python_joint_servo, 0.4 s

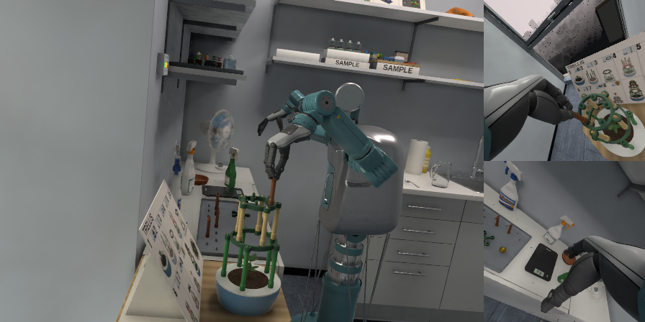R joints 86 66 -36 132 81 -107 55, 409 -293 347, 0 0 -100, 100 0 0, 96, tips 15 -12 123, 21 106 124, 4 106 125. L joints 93 90 -46 76 61 -91 22, 392 705 376, 4 4 -100, -70 -72 -5, 0, tips 16 -39 125, 21 -54 125, 4 -51 123. Torso joints 283. Base. Camera 420 1710 607, 6 -98 -20, -99 -8 12
right.servo_j([1.500, 1.153, -0.631, 2.297, 1.410, -1.866, 0.964])
right.gripper.move(0.096)
right.move_thumb(0.015, -0.012, 0.123)
right.move_index(0.021, 0.106, 0.124)
right.move_middle(0.004, 0.106, 0.125)
left.servo_j([1.617, 1.565, -0.801, 1.325, 1.072, -1.581, 0.390])
left.gripper.move(0.000)
left.move_thumb(0.016, -0.039, 0.125)
left.move_index(0.021, -0.054, 0.125)
left.move_middle(0.004, -0.051, 0.123)
torso.move(0.283)
base.move(0.000, 0.000, 0.000)

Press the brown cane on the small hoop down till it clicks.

right.servo_j([1.509, 1.141, -0.635, 2.292, 1.407, -1.876, 0.966])
left.servo_j([1.609, 1.556, -0.802, 1.312, 1.073, -1.586, 0.386])
left.move_thumb(0.016, -0.045, 0.123)
left.move_index(0.021, -0.052, 0.125)
left.move_middle(0.004, -0.051, 0.125)
torso.move(0.282)
